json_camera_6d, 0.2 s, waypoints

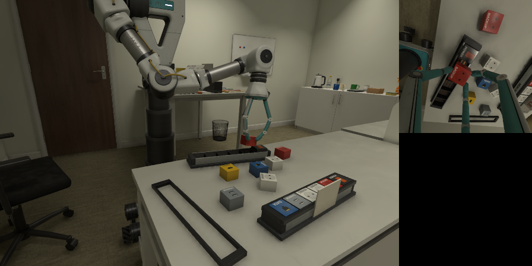R 196 16 785, -9 99 10, 28 12 -95, 43, tips 0 -43 199, 17 11 200, -18 11 200. Camera 337, 2 -96 -29
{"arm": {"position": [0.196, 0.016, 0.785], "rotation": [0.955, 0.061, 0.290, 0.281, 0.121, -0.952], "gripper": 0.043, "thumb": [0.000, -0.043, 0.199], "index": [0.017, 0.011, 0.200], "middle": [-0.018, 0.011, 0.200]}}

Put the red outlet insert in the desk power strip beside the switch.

{"arm": {"position": [0.196, 0.028, 0.790], "rotation": [0.953, 0.057, 0.298, 0.290, 0.117, -0.950], "gripper": 0.028, "thumb": [0.000, -0.034, 0.198], "index": [0.016, 0.005, 0.199], "middle": [-0.017, 0.006, 0.199]}}
